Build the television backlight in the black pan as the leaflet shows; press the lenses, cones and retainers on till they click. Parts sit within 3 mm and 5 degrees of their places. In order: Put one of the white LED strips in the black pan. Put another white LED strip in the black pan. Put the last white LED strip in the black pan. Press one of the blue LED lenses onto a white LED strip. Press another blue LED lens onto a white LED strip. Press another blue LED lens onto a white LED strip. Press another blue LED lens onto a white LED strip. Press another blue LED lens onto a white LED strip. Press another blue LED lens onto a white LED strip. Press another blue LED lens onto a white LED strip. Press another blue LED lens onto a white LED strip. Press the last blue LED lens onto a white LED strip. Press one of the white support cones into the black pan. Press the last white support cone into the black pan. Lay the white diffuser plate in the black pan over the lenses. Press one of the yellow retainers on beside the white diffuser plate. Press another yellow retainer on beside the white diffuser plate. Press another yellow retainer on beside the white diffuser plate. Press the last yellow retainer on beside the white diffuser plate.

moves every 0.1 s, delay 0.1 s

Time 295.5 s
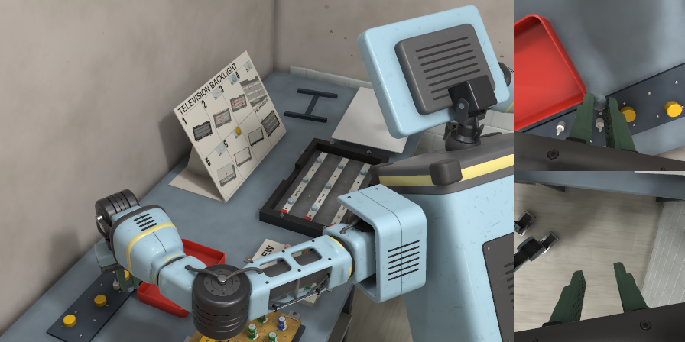C536 R638725590499600500513500599036e709699584 L436740471499600499409498458015e488688412

L547500529
L547501529
L547501530
L547501530
L547500529
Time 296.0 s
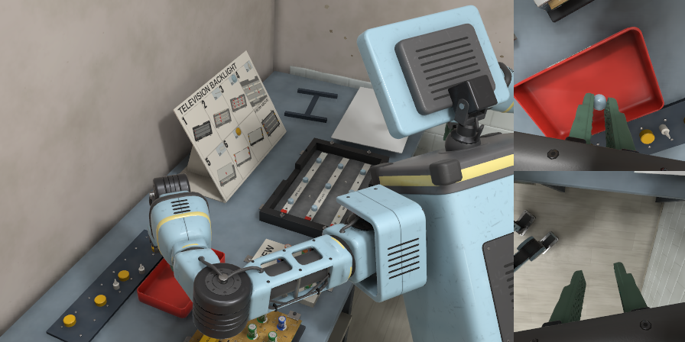C536 R638725590499600500513500599036e709699584 L462740486499600500409499458015e488687412

L547501529
L547500529
L546500529
L547500529
L547501528500500499500
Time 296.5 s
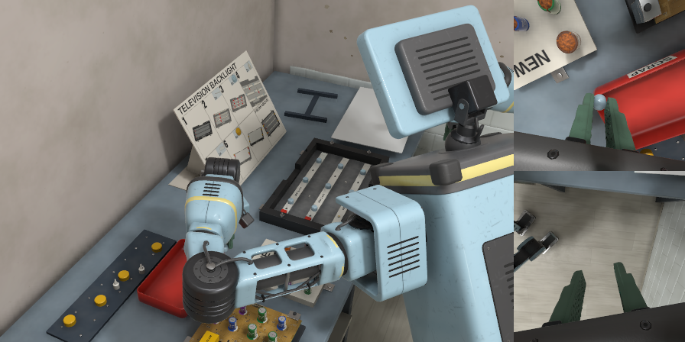C536 R638725590499600500513500599036e709699584 L487740502499600500409499458015e482690422

L547501528e486510543
L547500529e488509546
L546499529e491509551
L547501528e495510557
L547501529e498509558
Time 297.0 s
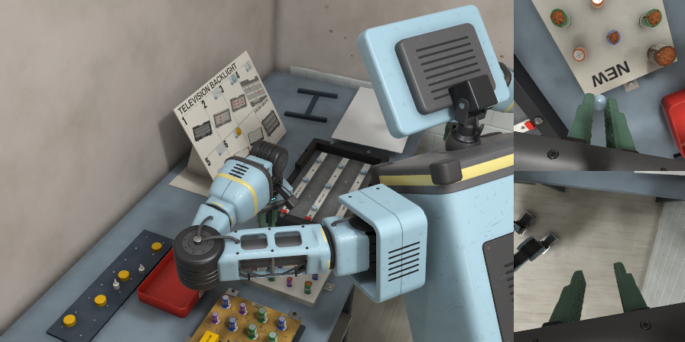C536 R638725590499600500513500599036e709699584 L513740517499600500409500458015e475696446

L546500529
L547500528
L547500528
L547500528
L547501528e523501557
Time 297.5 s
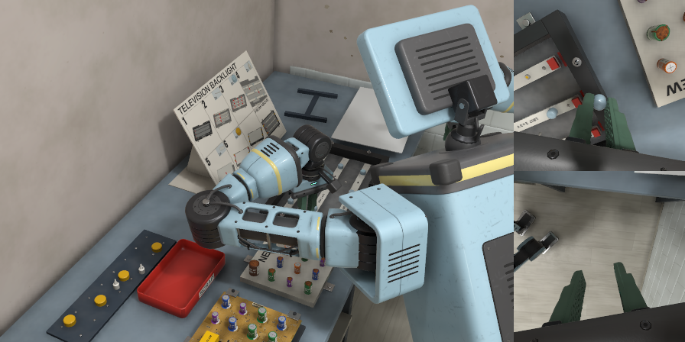C536 R638725590499600500513500599036e709699584 L538740532499600500409500458015e478700479

L546503528500500499500
L542505526
L530511518500500500500
L517516510
L507512504
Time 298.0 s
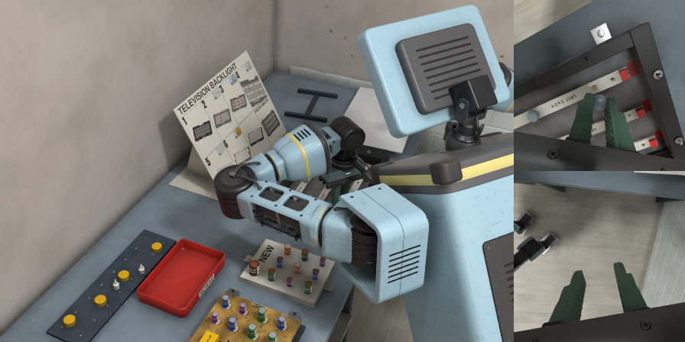C536 R638725590499600500513500599036e709699584 L559744544499600500409499458015e491702505

hold
hold
hold
L499508500
L498516500
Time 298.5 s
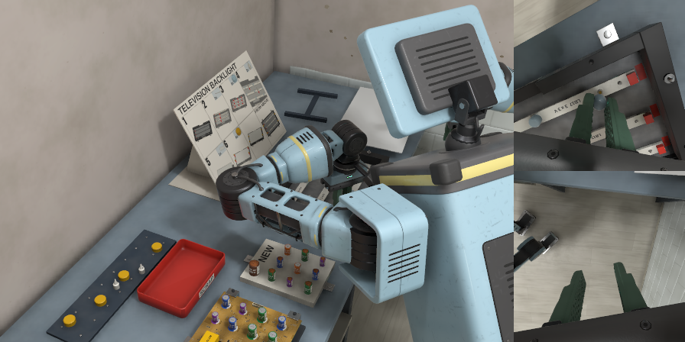C536 R638725590499600500513500599036e709699584 L560746545500600501409500458015e493704507

L498517500
L499513500
L500511500
L500510500
L500511500
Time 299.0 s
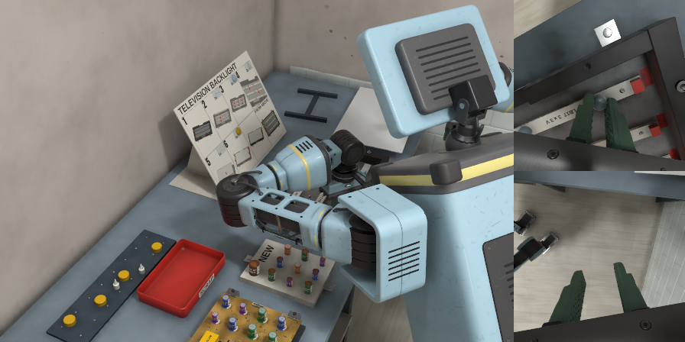C536 R638725590499600500513500599036e709699584 L559753545500600501409500458015e492708505

L500515500
hold
hold
L500511499
L500506499
L500502499
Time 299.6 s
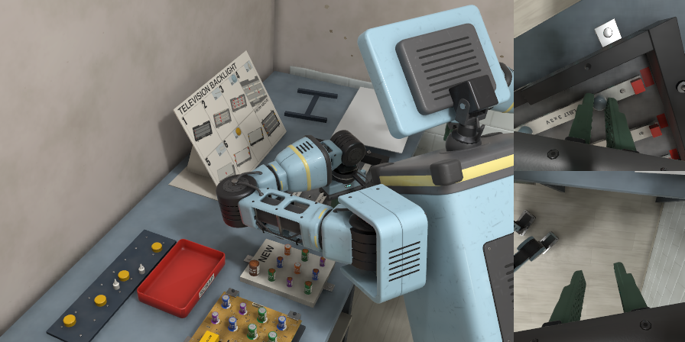C536 R638725590499600500513500599036e709699584 L559753545500600501409500458016e492709505

L500498500
L500497500
hold
hold
hold
L500501500e499497500
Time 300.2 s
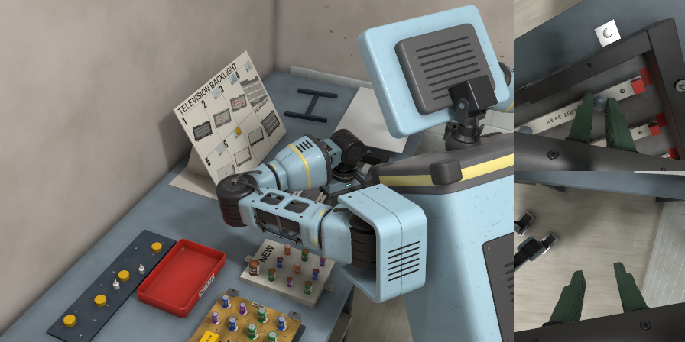C536 R638725590499600500513500599036e709699584 L559752545500600500409500458016e493708505

L500503500
hold
hold
hold
L500500500500500500510
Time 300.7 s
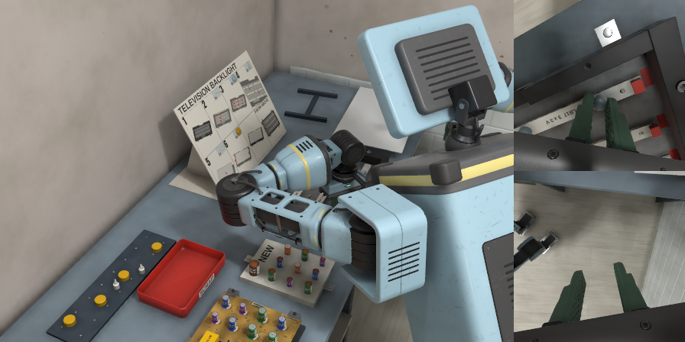C536 R638725590499600500513500599036e709699584 L559753545500600501409500458016e492708505

hold
hold
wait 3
L500494500
L500481500
L492472496
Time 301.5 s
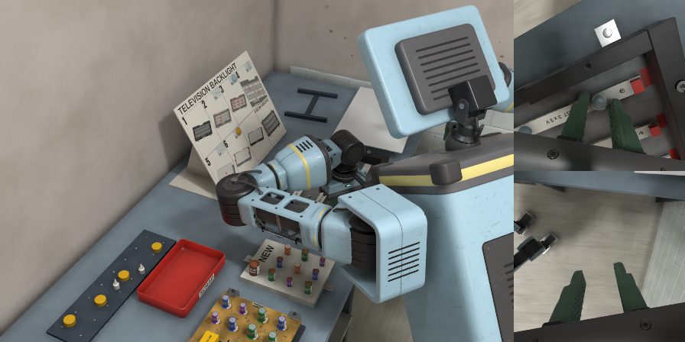C536 R638725590499600500513500599036e709699584 L559752545500600501409500458026e492707505

L476471490
L461478485
L452489481
L448498479e474494446
L447501479
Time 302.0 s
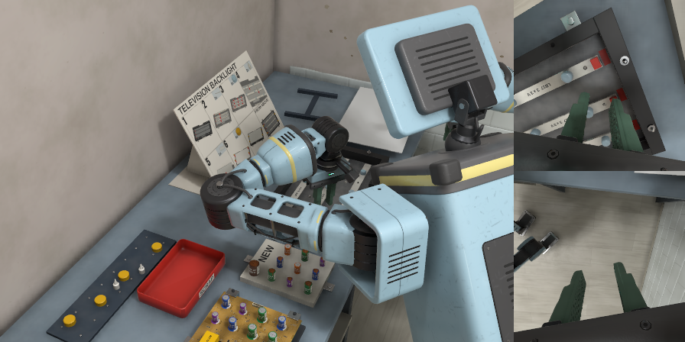C536 R638725590499600500513500599036e709699584 L544740539500600501409500458026e483701492

L448500479
L448500479
L447500479
L446500479
L447500479
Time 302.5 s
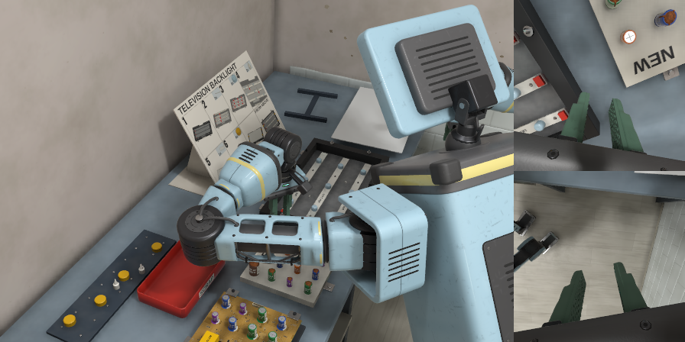C536 R638725590499600500513500599036e709699584 L516740528500600500409500458026e475699462

L448500480
L447500480
L447500479
L447500479
L448500479
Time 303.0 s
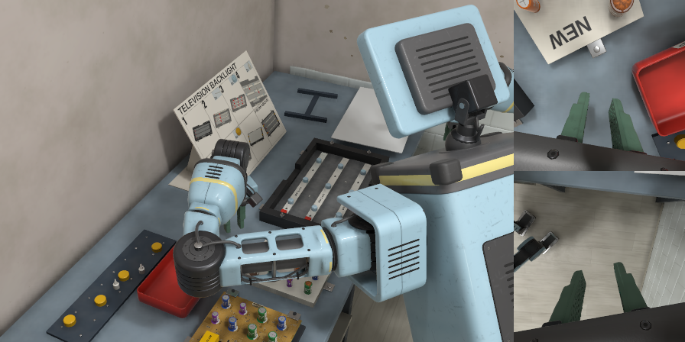C536 R638725590499600500513500599036e709699584 L487741517500600500409500458026e476695440

L448500479
L448499479
L447500479
L447500479
L449502479
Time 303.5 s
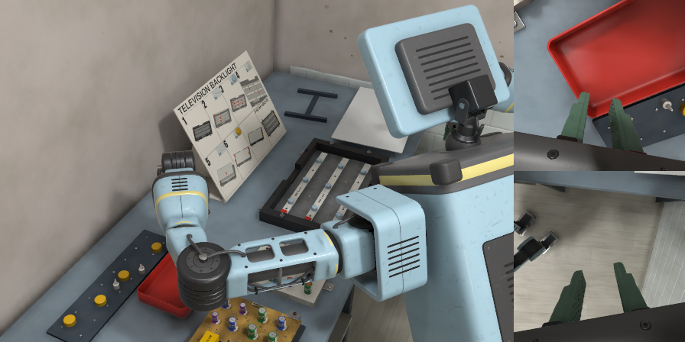C536 R638725590499600500513500599036e709699584 L459740506501600500409501458026e479693431

L451505480500500501500
L460511484
L475518491
L489517496500500501500
L496508499
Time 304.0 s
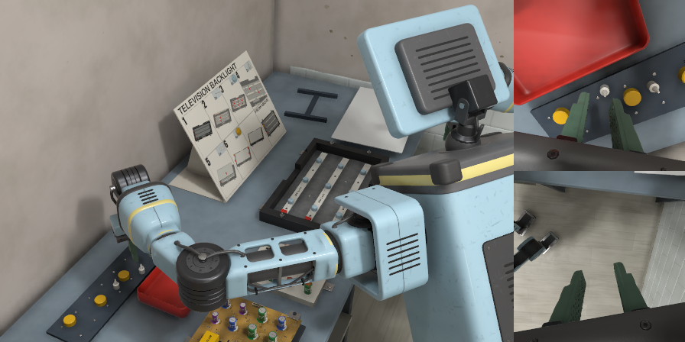C536 R638725590499600500513500599036e709699584 L436745496501600500409501458026e479694432

hold
hold
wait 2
L501500500
hold
hold
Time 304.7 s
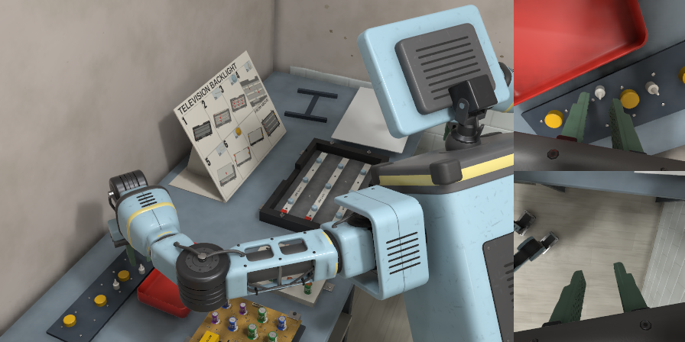C536 R638725590499600500513500599036e709699584 L435747496500600500409500458026e479694431

L500500501
hold
hold
L500509499500500500497
L500517499
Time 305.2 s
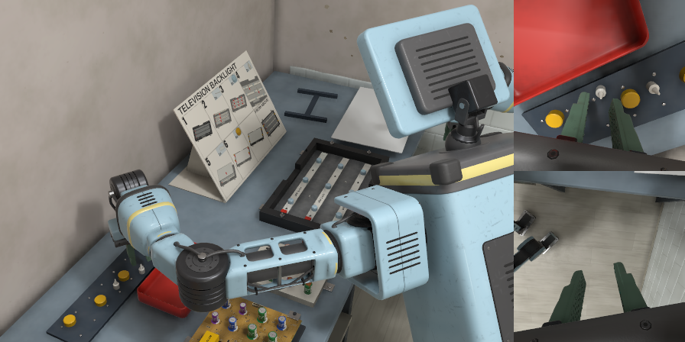C536 R638725590499600500513500599036e709699584 L435747497500600500409500458024e479694432

L500519499500500501500
L500515500
L500509499
L500503500
hold
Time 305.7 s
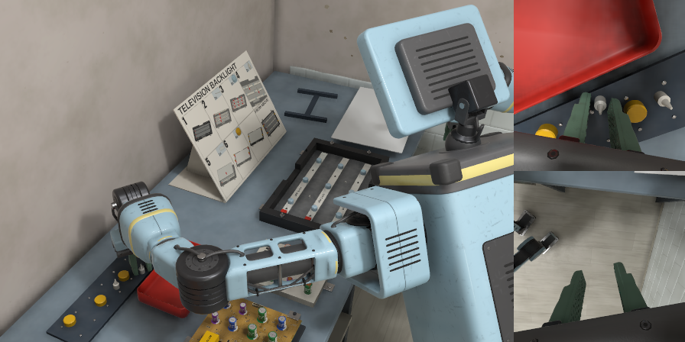C536 R638725590499600500513500599036e709699584 L435755496499600500409500458023e479695431

hold
L500500500500500500478
hold
hold
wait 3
L500494500
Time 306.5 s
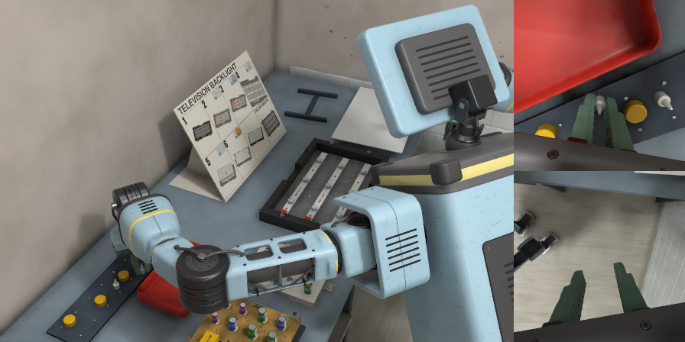C536 R638725590499600500513500599036e709699584 L435755496499600500409500458013e479695431

L500483500
L506472504500499500500
L517465511500497499500
L529471519500497499500
L538485527500497499500
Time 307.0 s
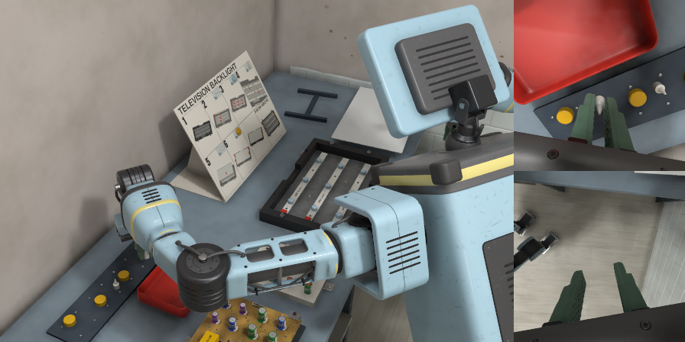C536 R638725590499600500513500599036e709699584 L440743499500600500411500455013e479693431

L543496530500496499500
L545500531500497500500
L546501531500497500500
L546501531500497499500
L545501531500497499500e495504525
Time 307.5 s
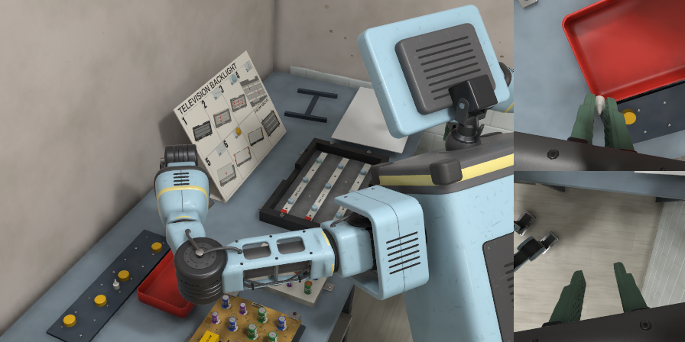C536 R638725590499600500513500599036e709699584 L464740515499600500414499450013e477696437

L545500531500497499500e496504528
L546499531500497499500e497507531
L546501530500497499500e499511536
L545501531500497500500e500510537
L545501531500496500500
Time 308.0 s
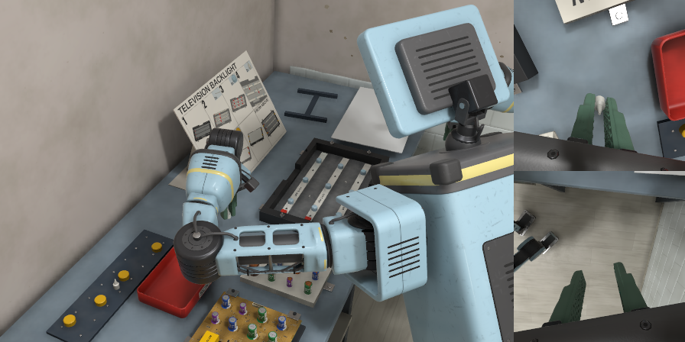C536 R638725590499600500513500599036e709699584 L488740531500600500417500445013e475700454

L546500531500496500500
L545500530500497499500
L546500530500497499500
L545500530500497500500e512498544
L546500531501497500500e515492545
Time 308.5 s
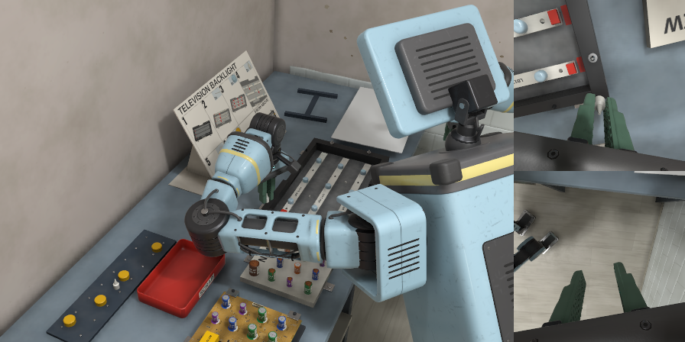C536 R638725590499600500513500599036e709699584 L513740548500600500420500440013e478705478

L545500531501497500500e518495544
L545500531500497499500e522494545
L545500531500497499500e524490543
L545500530501497500500e527492541
L545500530501497500500e530497539
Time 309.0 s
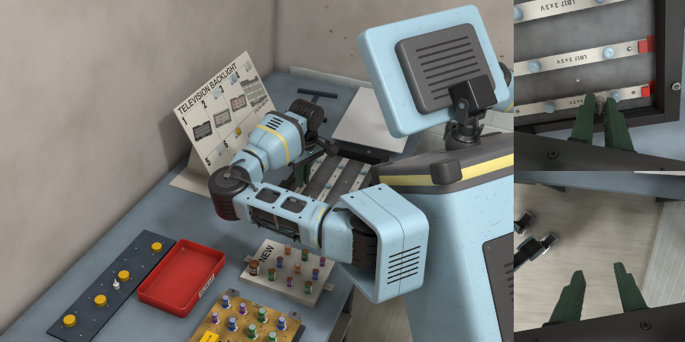C536 R638725590499600500513500599036e709699584 L538740564500600500424500435013e489700502

L546500530500497500500e534499538
L545500530500497500500e537497537
L544502530501497500500
L542507529501497500500
L534513522500497500500
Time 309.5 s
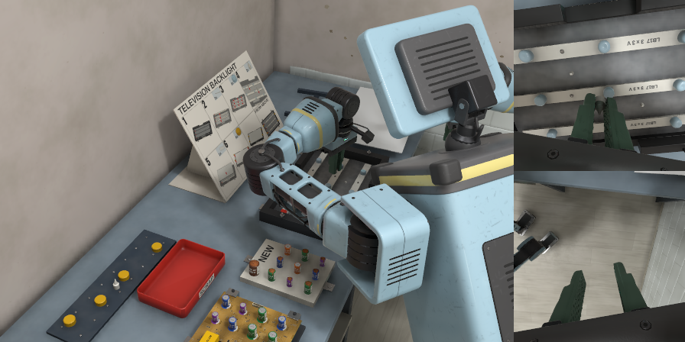C536 R638725590499600500513500599036e709699584 L562741581500600500428500431013e508699522

L519519513
L507517506
L502509501
hold
hold
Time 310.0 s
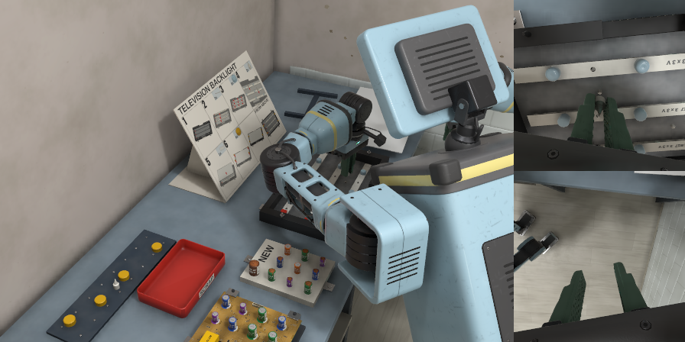C536 R638725590499600500512500599036e709699584 L570748585500600500429500429013e518702529

hold
hold
hold
L499500500
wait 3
L500509500
L500517500
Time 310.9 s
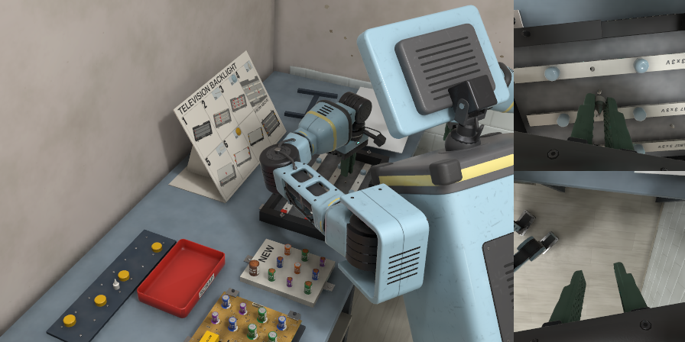C536 R638725590499600500513500599036e709699584 L570748585500600500429500429013e517702528

L499518500
L499513500
L500511500
L500510500
L499512500e500503499
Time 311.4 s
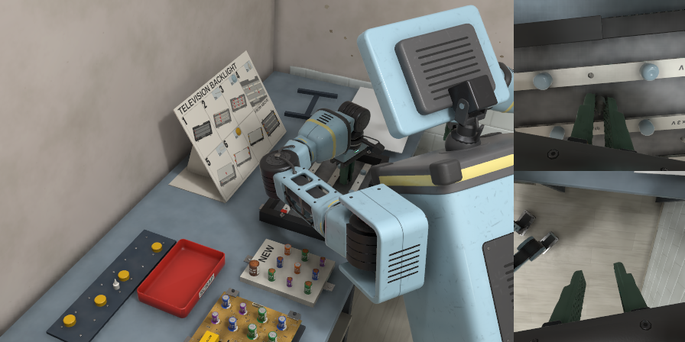C536 R638725590499600500513500599036e709699584 L570755585500600500429500429013e517706528

L499515500500500500500e499504498
L499516500e499506498
hold
hold
hold
